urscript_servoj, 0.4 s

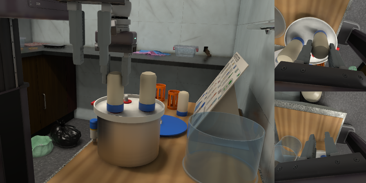R joints 26 38 23 79 0 39 -135, 469 -387 329, 0 -1 -100, -94 -33 0, 26. L joints -43 53 26 65 0 36 137, 407 -138 236, 0 0 -100, -100 -6 0, 43. Torso joints 932. Base. Camera 636 -704 375, -28 92 -27, 95 30 4
servoj([0.4497, 0.6600, 0.4038, 1.3828, -0.0057, 0.6886, -2.3574]) # right
rq_move(186) # right
servoj([-0.7563, 0.9198, 0.4602, 1.1343, -0.0030, 0.6252, 2.3871]) # left
rq_move(139) # left
set_torso([0.932])
set_base([0.000, 0.000, 0.0000])

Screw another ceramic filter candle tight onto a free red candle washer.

servoj([0.4500, 0.6618, 0.4012, 1.3791, -0.0054, 0.6935, -2.3578]) # right
servoj([-0.7552, 0.9340, 0.4640, 1.1282, 0.0000, 0.6136, 1.5482]) # left
rq_move(153) # left
set_torso([0.931])
set_base([0.000, 0.000, -0.0001])
